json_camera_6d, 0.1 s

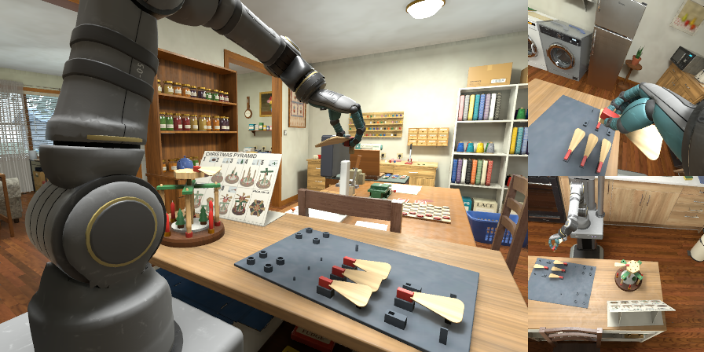R 175 -74 551, 32 85 42, 66 11 -74, 8, tips 13 29 105, 20 50 105, 5 49 105. Base. Camera 1190, 0 -99 -16
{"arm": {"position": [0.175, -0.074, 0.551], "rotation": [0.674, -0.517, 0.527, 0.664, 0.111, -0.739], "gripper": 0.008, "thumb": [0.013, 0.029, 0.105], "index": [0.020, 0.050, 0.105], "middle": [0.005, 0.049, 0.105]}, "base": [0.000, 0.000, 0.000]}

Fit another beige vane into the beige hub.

{"arm": {"position": [0.176, -0.074, 0.551], "rotation": [0.674, -0.517, 0.528, 0.664, 0.111, -0.739], "gripper": 0.000, "thumb": [0.014, 0.038, 0.102], "index": [0.019, 0.046, 0.104], "middle": [0.005, 0.045, 0.103]}, "base": [0.000, 0.004, -0.001]}
